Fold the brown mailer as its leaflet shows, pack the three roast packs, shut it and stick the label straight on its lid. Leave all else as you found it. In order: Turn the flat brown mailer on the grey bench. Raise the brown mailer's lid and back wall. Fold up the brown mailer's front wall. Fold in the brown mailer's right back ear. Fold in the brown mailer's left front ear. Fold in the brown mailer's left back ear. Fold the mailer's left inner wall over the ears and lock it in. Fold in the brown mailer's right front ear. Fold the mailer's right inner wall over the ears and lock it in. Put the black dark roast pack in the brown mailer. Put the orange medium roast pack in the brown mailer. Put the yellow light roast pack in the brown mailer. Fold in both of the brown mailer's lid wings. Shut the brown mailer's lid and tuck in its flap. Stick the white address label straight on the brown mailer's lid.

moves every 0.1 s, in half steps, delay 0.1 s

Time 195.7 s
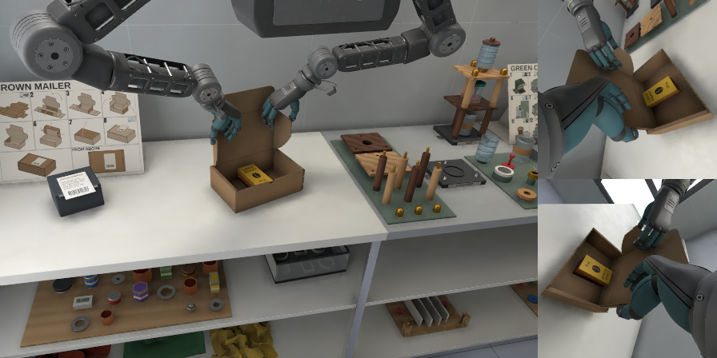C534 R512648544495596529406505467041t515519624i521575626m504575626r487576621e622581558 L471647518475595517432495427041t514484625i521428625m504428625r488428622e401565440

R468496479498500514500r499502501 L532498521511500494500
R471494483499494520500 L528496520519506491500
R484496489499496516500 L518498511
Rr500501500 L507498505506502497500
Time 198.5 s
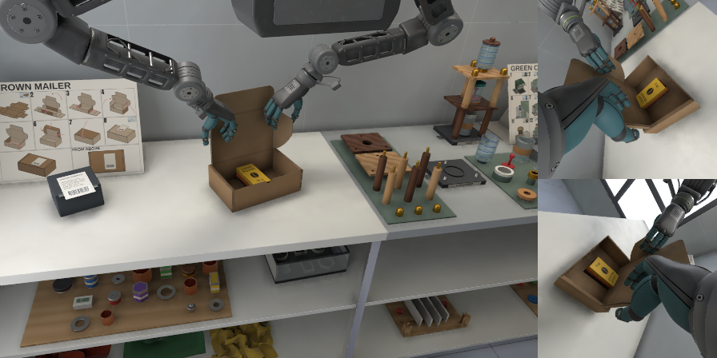C534 R515648547489597524417504445050t515514624i521579626m504579626r488579622e622573568 L466647516482596520416495447049t515486625i521421625m504421625r488420622e386551457

R526456500458526503500 L487456474496498462500
R526454500450530504500 L489454473497500456500
R523458504450528504500 L487456482499502458500
R523464504454524502500 L489464482498502462500
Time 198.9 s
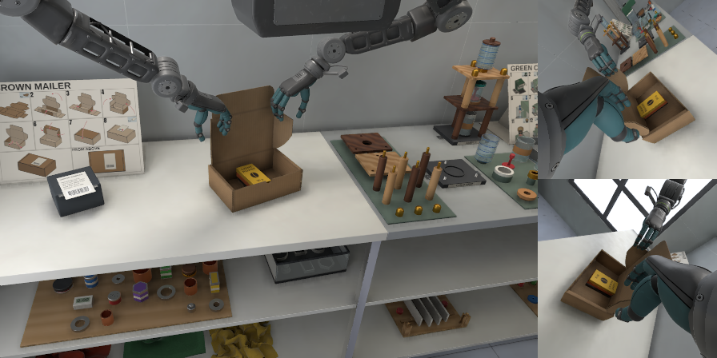C534 R519640546487599500411489456050t515514624i521579626m504579626r488579622e629564571 L464640511505598518415514449049t515486625i521421625m504421625r488420622e384537453

R521470503458522501500 L489470482494504464500
R516476510455524499500 L484476487492506463500
R513482516451524498500 L479482493489506459500
R507492527451524496500 L472494505485500462500
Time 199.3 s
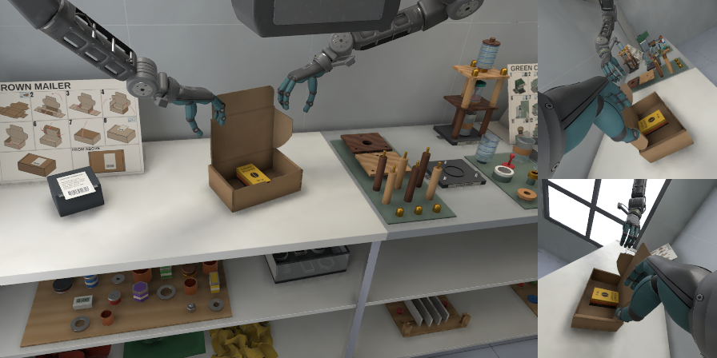C534 R524634547484595472405477477050t515514624i521579626m504579626r488579622e634556571 L462633508531594515420534450049t515486625i521421625m504421625r488420622e383529451

R504504536457524495500 L468506514480496467500
R497516541462524492500 L463516522477492473500
R493524546468524491500 L460524527474486478500
R492528548474524490500 L460528527471478485500
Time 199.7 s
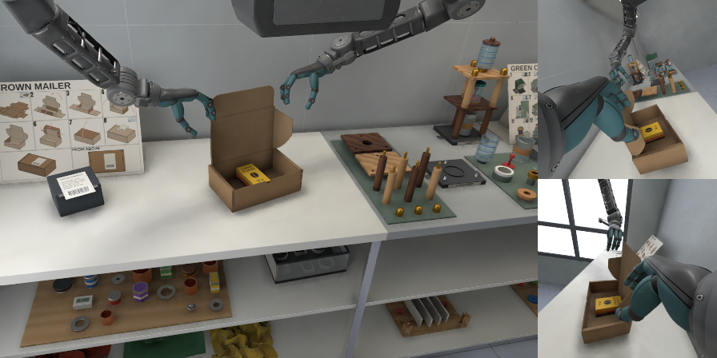C534 R524633553480583448403477501050t515514624i521579626m504579626r488579622e634556570 L457633510552585504431545444049t515486625i521421625m504421625r488420622e383533453

R493530546482522489500 L460528527468472489500
R489528542488522488500 L464528528466464493500
R486526537494522487500 L470526529465458498500
R484526523498522486500 L488526524464454500500
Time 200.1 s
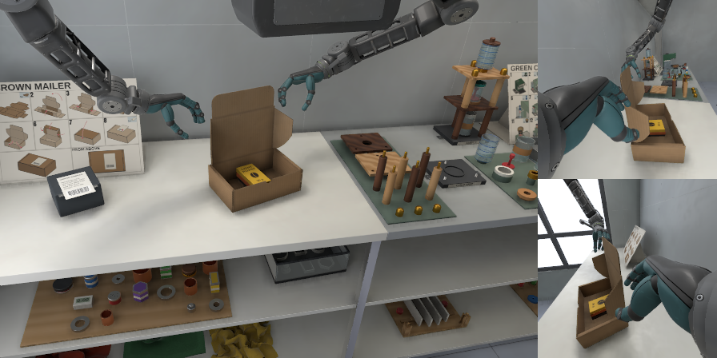C534 R522639562476576440403485519050t515514624i521579626m504579626r488579622e631560571 L449638515560580497448536423049t515486625i521421625m504421625r488420622e383537455

R479524508500520486500e483498521 L502524524464452502500
R473520494502518488500e480496526 L516522522470454501500
R471516485504516489500e476494528 L524518520474458502500
R474514480503514491500e476496526 L527514516478464502500
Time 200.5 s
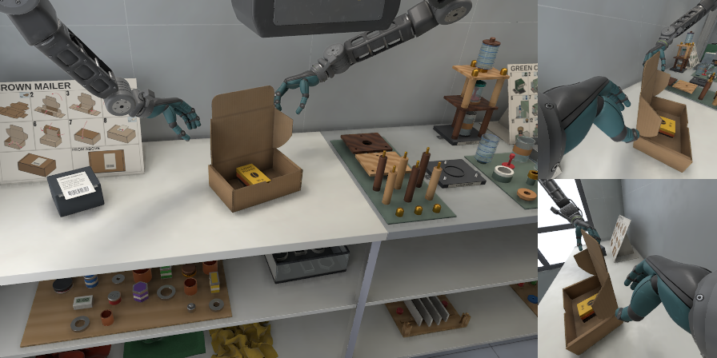C534 R518644564475578442406495533050t515514624i521579626m504579626r488579622e628561575 L448643520561579497477515404049t515486625i521421625m504421625r488420622e383538455

R481512485501512494500 L522510510484472501500
R486510490499510494500 L518508509490478502500
R488506490497510496500 L513508506492482501500
R492502491 L509506503494488501500e510514484
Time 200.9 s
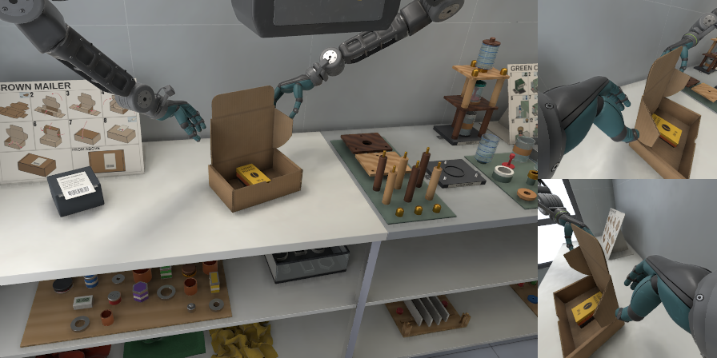C534 R514646561474580445409499541050t515514624i521579626m504579626r488579622e623560579 L453645523561579500497503400049t515486625i521421625m504421625r488420622e385542453

hold
Re497496505 L498500502500498500500
hold
hold
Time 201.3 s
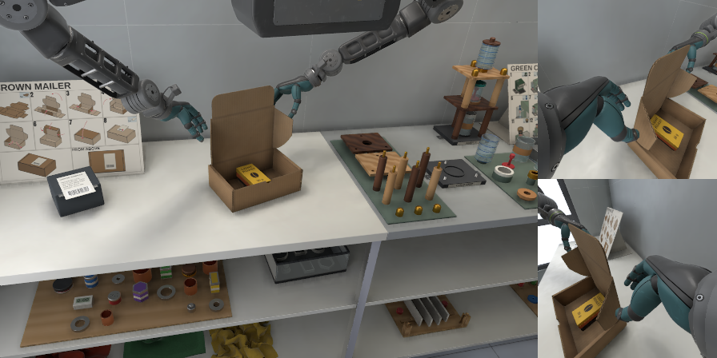C534 R513647560473579445410500544050t515514624i521579626m504579626r488579622e623561579 L454646524561579502503500400049t515486625i521421625m504421625r488420622e386544451

R494502487500504500500 L511498506500502500500
R488500478500506500500 L524498510500506500500
R489500471 L530498507e520530474
R490500477 L527500502e531534456
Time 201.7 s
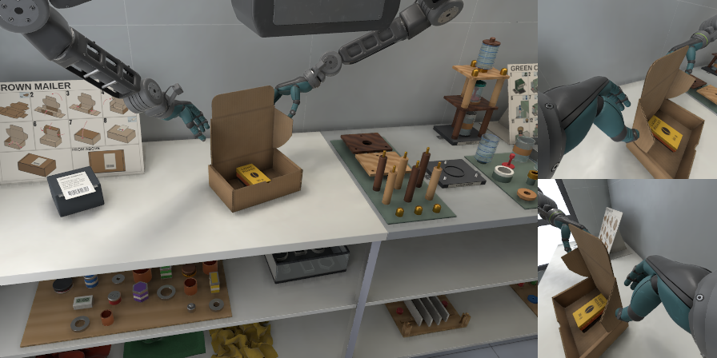C534 R511647558472579446411500545050t515514624i521579626m504579626r488579622e624563577 L456646524561579500501500400049t515486625i521421625m504421625r488420622e387546450

R488500480 L524500498e538534447
R486500476 L526500500
R484500476 L527500506
R484502474 L529504503
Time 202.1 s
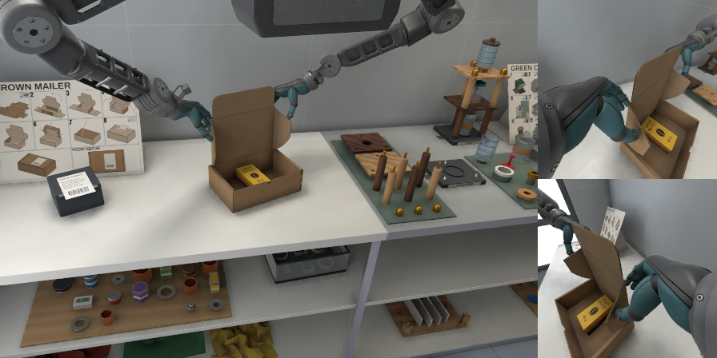C534 R509647554472579446411500546051t515514624i521579626m504579626r488579622e624567573 L462646525561579500500500400050t514486625i521421625m504421625r488420622e394553441

R487506474 L528506499t501499500
R503514467503500504500t500502501 L528514483504500501500
R518524461503500508500 L527524467508500501500
R526532459504504513500 L525532457514498500500t502498500
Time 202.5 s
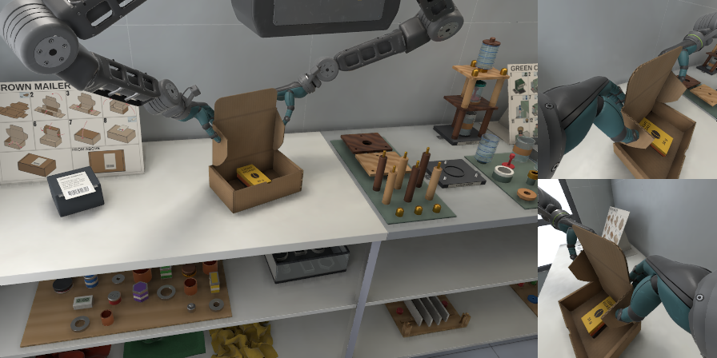C534 R507648548472579446411499546051t514513624i521579626m504579626r488579622e624572569 L467647524561580501500501400050t514487624i521421625m504421625r488420622e401559435

R524534463507506517500t501502500 L522534460518494499500
R521528470509502519500 L515528469522496498500
R516522477512498520500 L514522475522502500500i499500500
R512518486512496520500t502502500 L508518485523504502500
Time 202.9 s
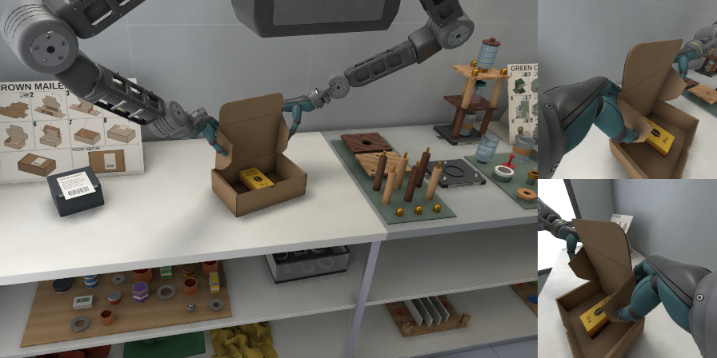C534 R512654540462578450413488547050t514514625i521580626m504579626r488579622e628574560 L472653516561578511502512401050t515486624i521421625m504421625r488420622e400559437

R511518482512496520500t501501499 L511518482523504502500
R511520482514494520500t501501499 L511520480525506502500
R510520484516492522500 L510518484527510504500
R508520487518492523500 L510520486527510506500
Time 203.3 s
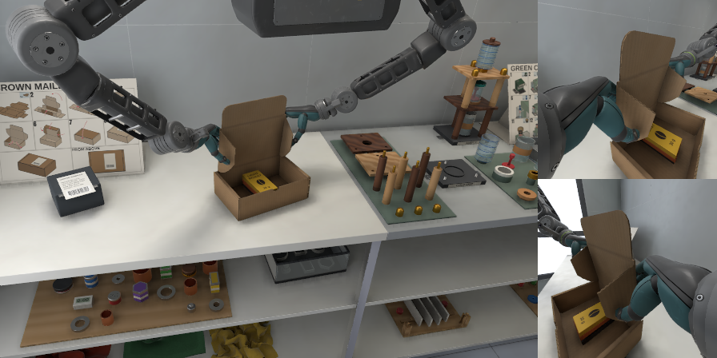C534 R514658537453576456414471542050t515515624i521580626m504579626r488579622e628575558 L473657513560577522499529404050t516486624i521420625m504421625r488420622e399562440

R510520484518492523500i500499499 L511520484529510505500t500498499
R509522482518490523500 L511520482529510505500i501502500
R510522484518488523500 L510522484528512508500t499498500
R508522487520488523500 L508522488528512508500
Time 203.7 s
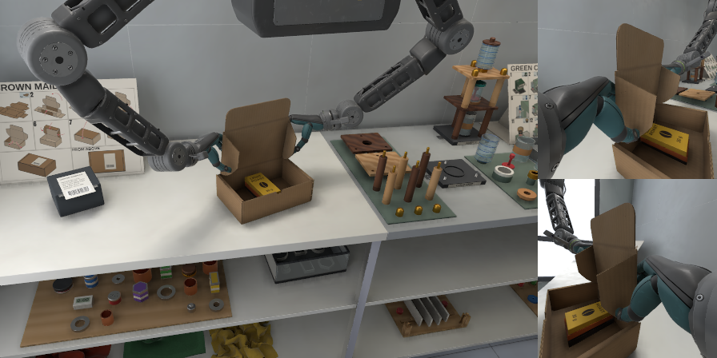C534 R515662535443573462418453532050t516514624i521580625m504579626r488579622e626578557 L475661510559573533491548413050t516486624i521419625m504421625r488420622e402567441

R508520487517490519500 L510520488525510506500
R504514489512494512500t500501501 L507514491517506503500i500503500
Rt499501501i499498501
hold
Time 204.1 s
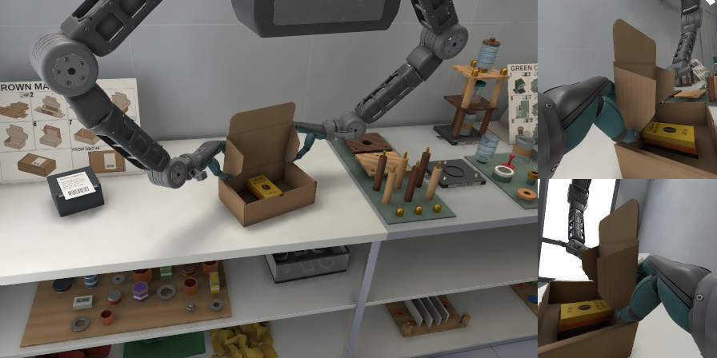C534 R517665532436569467423439520051t516514624i521580625m504579626r488579622e623581556 L477664508559569542483561423050t515485624i521419626m504421625r488420622e406572442

hold
R500508500i500498500 L494506499500502502500t499499500i500504499
R502514502502500502500 L487512496
R502514502504496501500t499502500i501498500 L489512496503504506500
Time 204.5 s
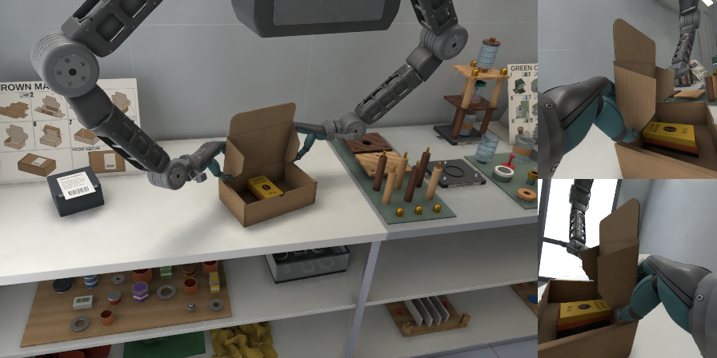C534 R517666532436569467424439520050t515514625i520579626m504579626r488579622e623581556 L476664508559569542482561423050t515485624i521420625m504421625r488420622e406572442

R502510500509494503500 L495510497507506507500
R502510500511494502500 L500508500507508507500
R504512497511494502500t498500499 L500510498507506507500i500501500
Li500501501
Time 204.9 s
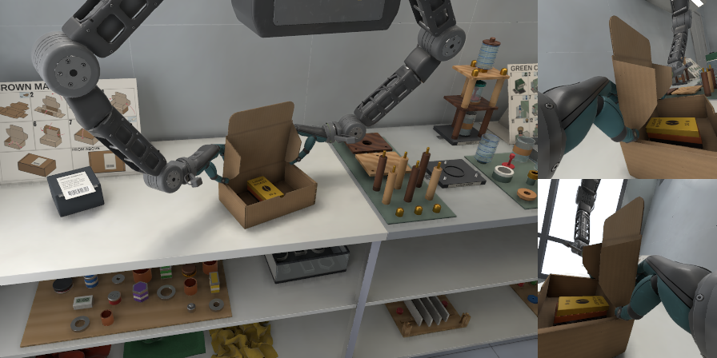C534 R517667533436570468424437515048t517517625i521580626m504579626r488579622e622582556 L475666508558570542477563426049t515485624i521422625m504421625r488420622e406573443

Ri501496499
Rt495496500 Lt497502500
Rt494495500 Lt497503500
R502506498502498500500i501495500 Lt496503500
R501506496508492501500t493494501 Lt496504500
